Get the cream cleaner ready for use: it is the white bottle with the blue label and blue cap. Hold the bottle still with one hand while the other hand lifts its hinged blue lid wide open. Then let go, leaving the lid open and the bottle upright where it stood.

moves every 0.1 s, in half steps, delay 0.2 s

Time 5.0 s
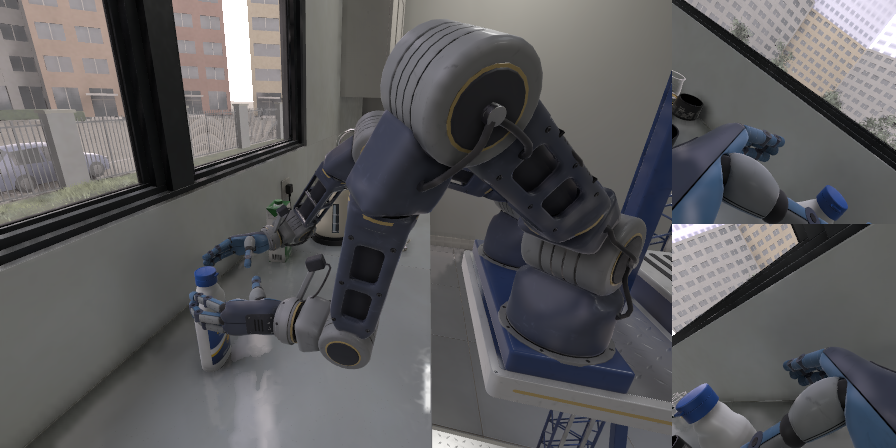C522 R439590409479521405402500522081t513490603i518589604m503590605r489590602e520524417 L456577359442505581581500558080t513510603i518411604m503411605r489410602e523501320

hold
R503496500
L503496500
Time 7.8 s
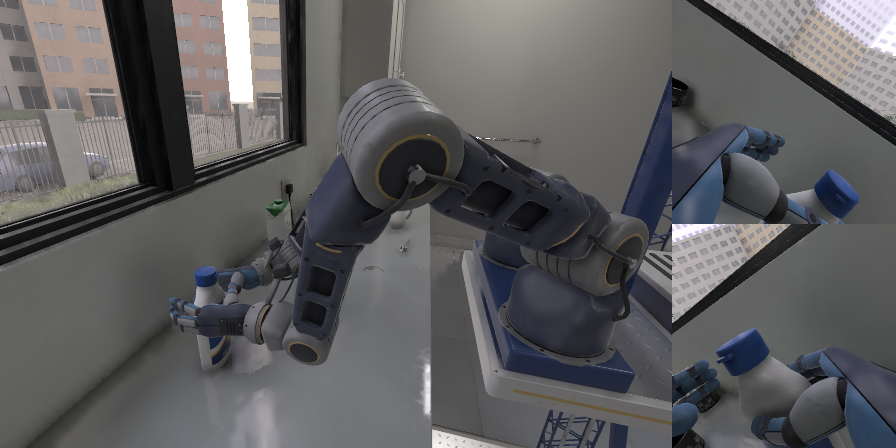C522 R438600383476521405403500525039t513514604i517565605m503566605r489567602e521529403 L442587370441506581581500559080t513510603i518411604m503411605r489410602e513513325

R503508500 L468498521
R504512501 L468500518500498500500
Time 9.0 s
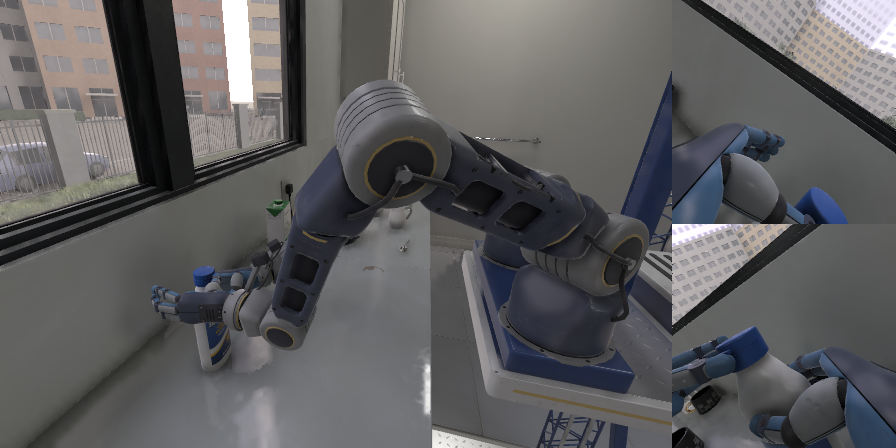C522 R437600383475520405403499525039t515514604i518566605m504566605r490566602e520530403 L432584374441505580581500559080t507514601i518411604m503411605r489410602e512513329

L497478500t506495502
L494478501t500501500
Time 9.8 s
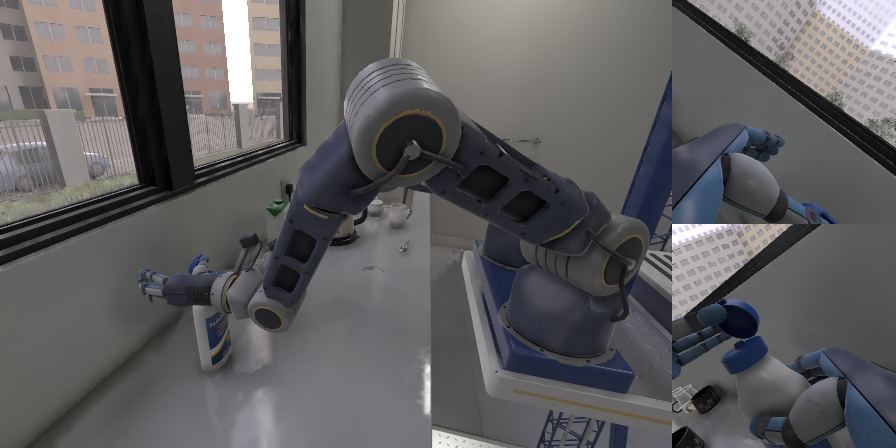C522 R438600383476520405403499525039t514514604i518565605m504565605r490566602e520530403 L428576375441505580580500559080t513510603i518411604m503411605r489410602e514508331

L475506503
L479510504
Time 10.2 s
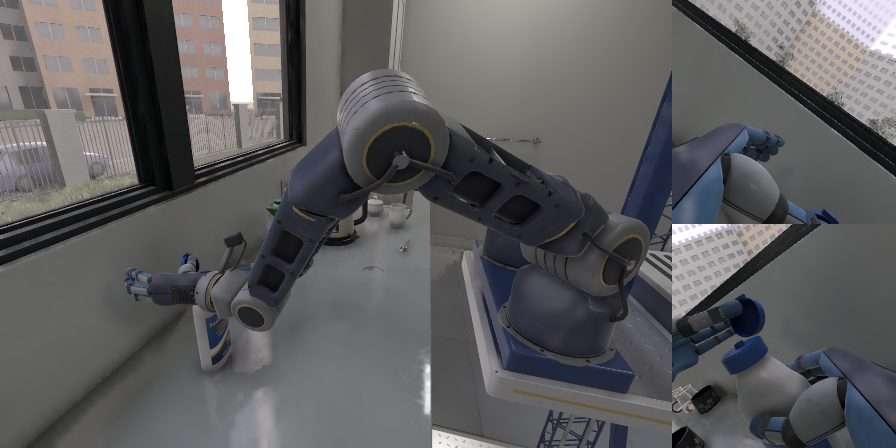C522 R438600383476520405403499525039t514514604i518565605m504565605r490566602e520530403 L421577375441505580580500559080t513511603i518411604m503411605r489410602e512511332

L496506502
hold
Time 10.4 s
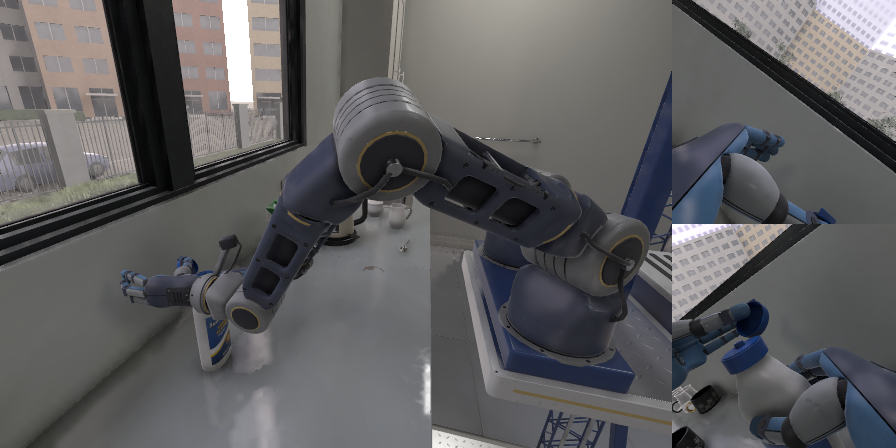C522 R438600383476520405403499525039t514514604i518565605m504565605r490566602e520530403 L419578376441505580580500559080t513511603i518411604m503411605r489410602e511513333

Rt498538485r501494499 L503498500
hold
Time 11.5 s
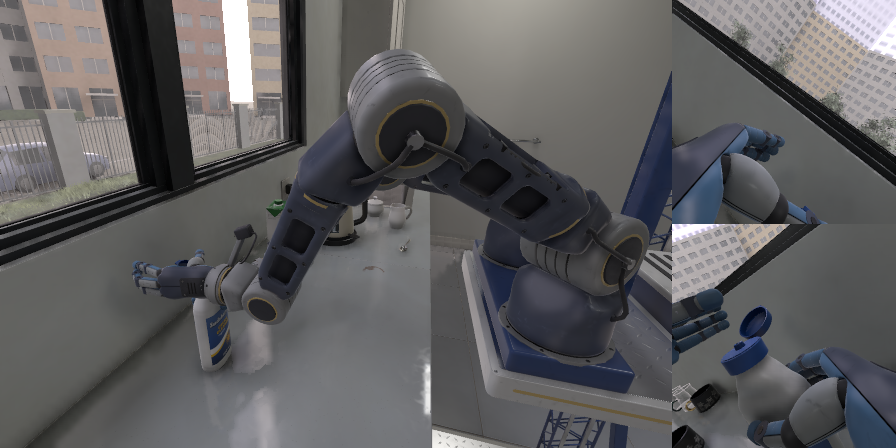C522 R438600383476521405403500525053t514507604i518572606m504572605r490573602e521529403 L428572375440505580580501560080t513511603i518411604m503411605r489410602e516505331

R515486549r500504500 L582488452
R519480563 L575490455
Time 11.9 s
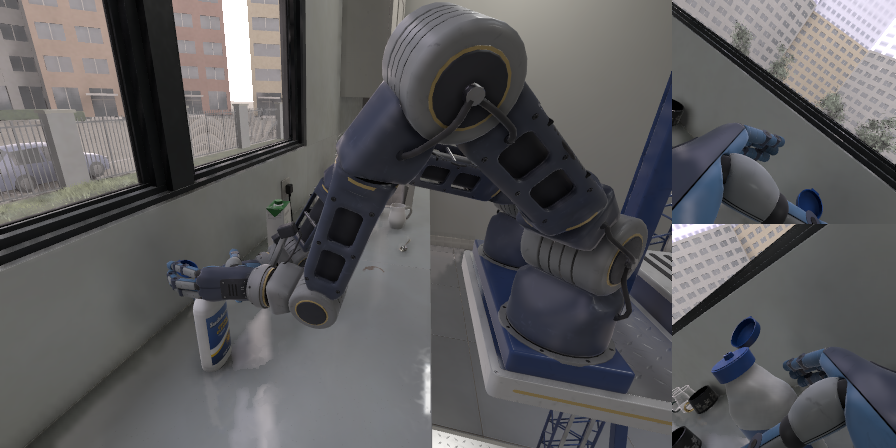C522 R440598390476521405403500525081t513489603i518589604m504590605r490589602e521527406 L447568367440505580580501560080t513511603i518411604m503411605r489410602e524496325

R522462576 L525498487
R519462563
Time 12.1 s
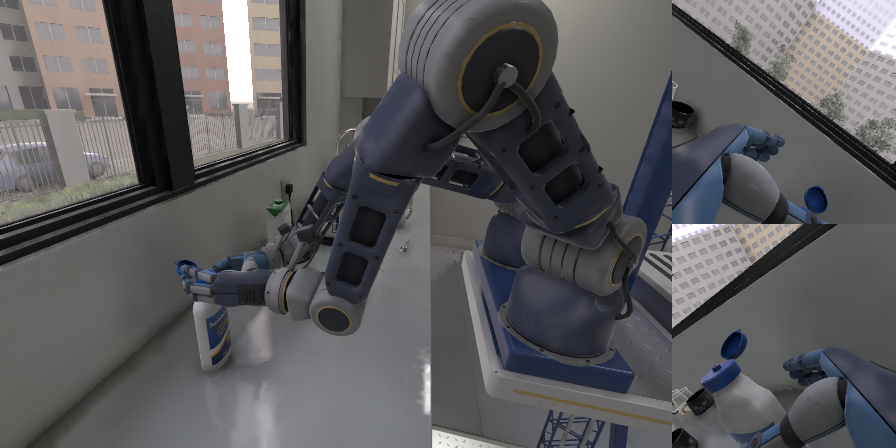C522 R442596398476521405403500525081t513489603i518589604m504590606r490590602e521525410 L453568363440505580580501560080t513511603i518411604m503411605r489410602e527494323

R515468547
R510476530
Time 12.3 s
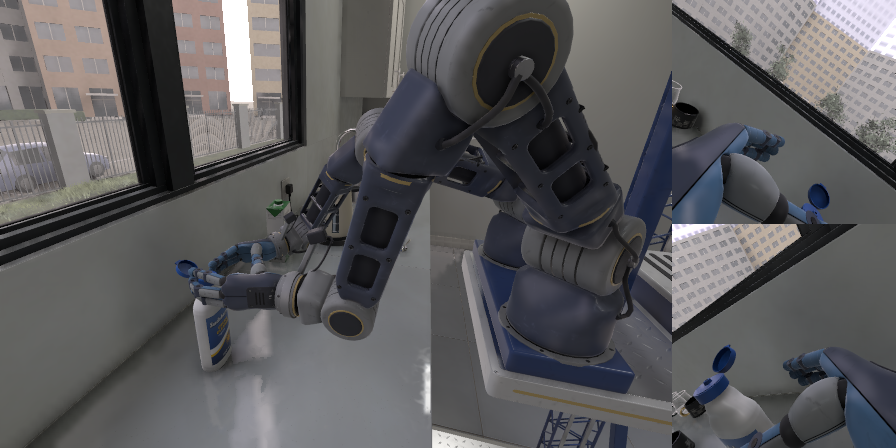C522 R444592406476521405403500525081t513489603i518589604m504590606r490590602e521522414 L456568361440505580580501560080t513511603i518411604m503411605r489410602e529493322

R506486515
hold
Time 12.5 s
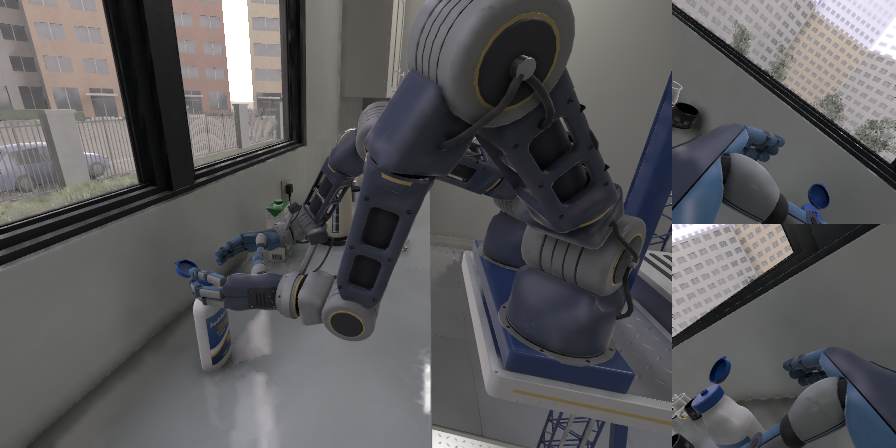C522 R445588412476521405403500525081t513489603i518589604m504590606r490590602e522519417 L456568361440505580580501560080t513511603i518411604m503411605r489410602e529493322

hold
hold
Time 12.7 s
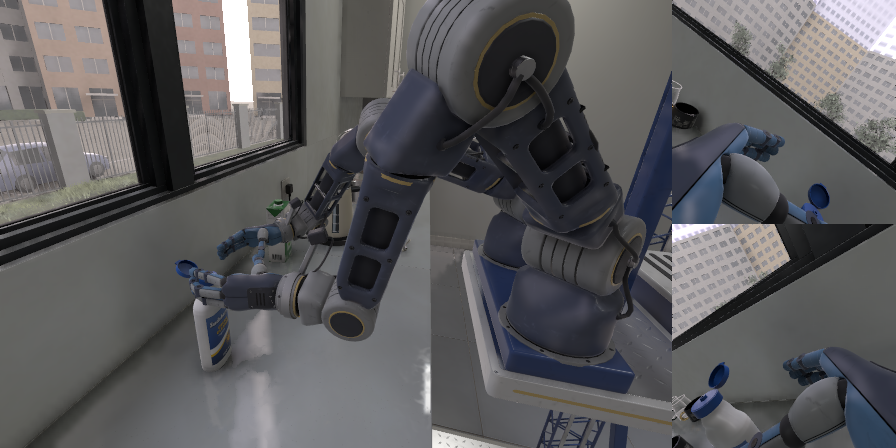C522 R446587414476521405403500525081t513489603i518589604m504590606r490590602e522518418 L456568361441505580580501560080t513511603i518411604m503411605r489410602e529493322

hold
hold
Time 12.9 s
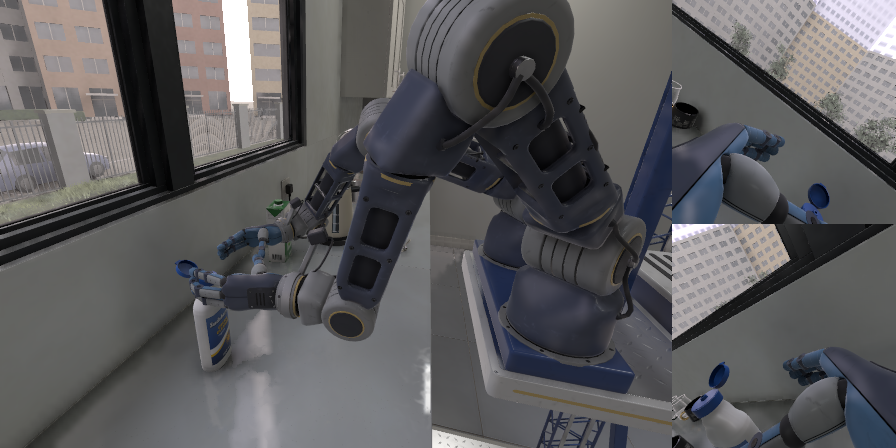C522 R446587414476521405403500525081t513489603i518589604m504590606r490590602e522518418 L456568361441505580580501559080t513511603i518411604m503411605r489410602e529493322

R502498501
hold
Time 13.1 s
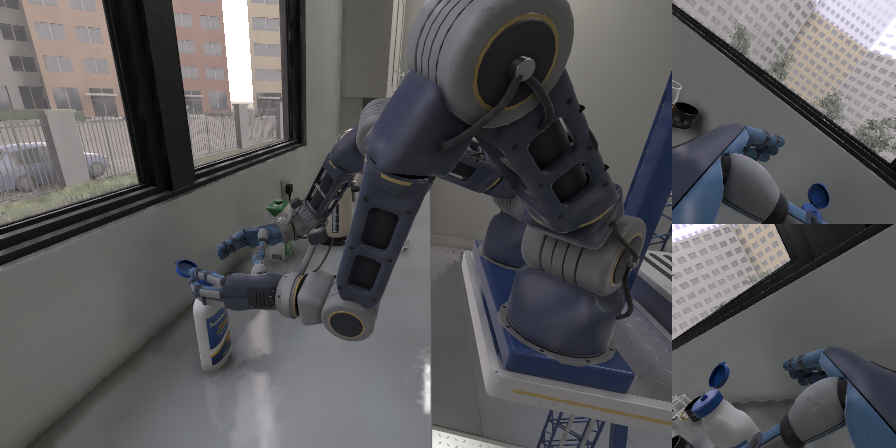C522 R446587414476521405403500525081t513489603i518589604m504590606r490590602e522518418 L456568361441505580580501559080t513511603i518411604m503411605r489410602e529493322

hold
hold
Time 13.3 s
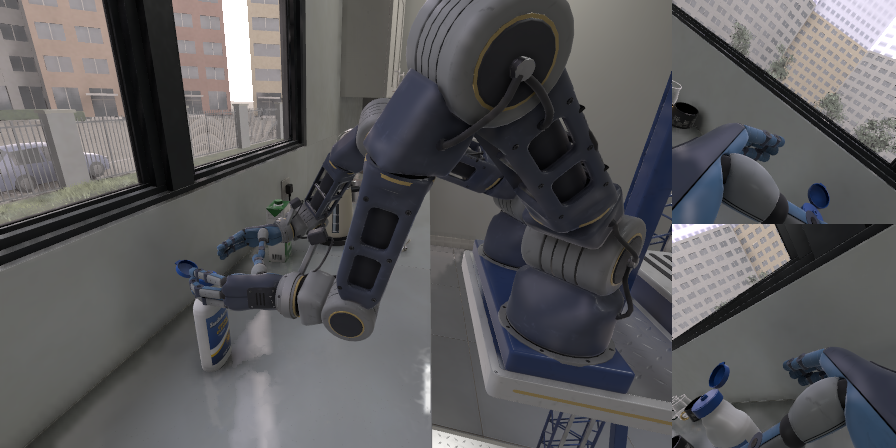C522 R446587414476521405403500525081t513489603i518589604m504590606r490590602e522518418 L456568361441505580580501559080t513511603i518411604m503411605r489410602e529493322

hold
hold
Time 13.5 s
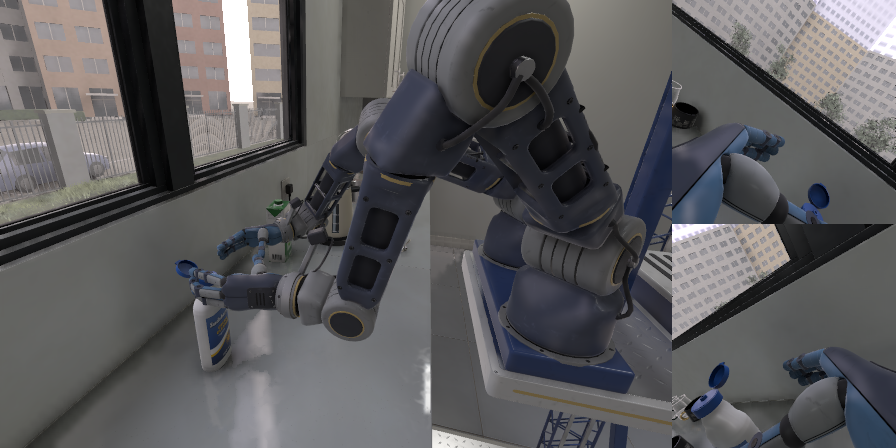C522 R446587414476521405403500525081t513489603i518589604m504590606r490590602e522518418 L456568361441505580580501560080t513511603i518411604m503411605r489410602e529493322

done
